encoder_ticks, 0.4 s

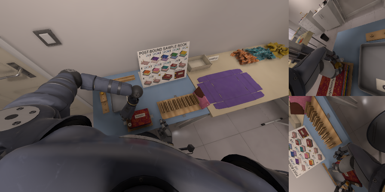R joints 6 41 -97 121 122 74 63, 264 -62 125, 82 58 3, 26 -33 -91, 16, tips 15 32 125, 24 62 125, 7 63 126, -9 40 66, -21 39 59. L joints 54 36 -99 108 81 -94 -127, 266 172 79, 0 -1 -100, 91 -41 0, 18, tips 15 -29 124, 23 -61 125, 6 -63 125, -10 -41 58, -21 -38 54. Torso joints 844. Base. Head 13 63. Camera 112 14 735, 44 11 -89, 23 -97 0
2118,2520,943,3429,3433,2885,2766,16,15,32,125,24,62,125,7,63,126,-9,40,66,-21,39,59,2658,2459,925,3281,2973,975,604,18,15,-29,124,23,-61,125,6,-63,125,-10,-41,58,-21,-38,54,844,0,0,2048,2201,2765

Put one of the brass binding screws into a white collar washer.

2119,2520,943,3428,3433,2884,2767,16,15,32,125,24,62,125,6,63,125,-9,40,66,-21,39,59,2779,2322,691,3354,2821,914,343,4,15,-37,122,23,-58,124,6,-59,124,-10,-40,59,-20,-38,54,845,0,0,2048,2200,2765
